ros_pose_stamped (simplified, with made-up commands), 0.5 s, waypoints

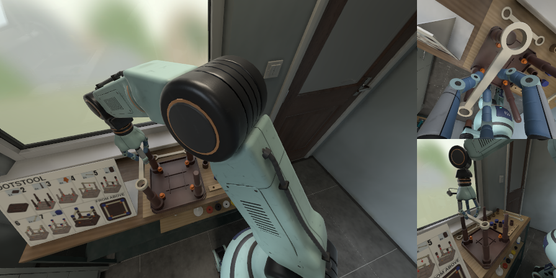R 430 350 273, -1 0 -100, -1 -100 0, 35, tips 0 -15 151, 26 16 146, -26 16 147. Base. Camera 44 187 743, 63 -19 -75, -29 -96 0
pose: {position: {x: 0.4305, y: 0.3500, z: 0.2733}, orientation: {x: -1.000, y: 0.004, z: 0.004, w: 0.001}}
gripper: {position: 0.0346}
thumb: {thumb_x: 0.0000, thumb_y: -0.0150, thumb_z: 0.1506}
index: {index_x: 0.0260, index_y: 0.0158, index_z: 0.1463}
middle: {middle_x: -0.0260, middle_y: 0.0159, middle_z: 0.1470}
base: {forward: 0.0000, left: 0.0000, turn_left: 0.000}

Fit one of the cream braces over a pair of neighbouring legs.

pose: {position: {x: 0.4312, y: 0.3490, z: 0.2211}, orientation: {x: -0.999, y: 0.007, z: 0.014, w: 0.028}}
gripper: {position: 0.0309}
thumb: {thumb_x: 0.0000, thumb_y: -0.0113, thumb_z: 0.1491}
index: {index_x: 0.0259, index_y: 0.0139, index_z: 0.1461}
middle: {middle_x: -0.0259, middle_y: 0.0139, middle_z: 0.1468}
base: {forward: -0.0001, left: 0.0002, turn_left: 0.000}
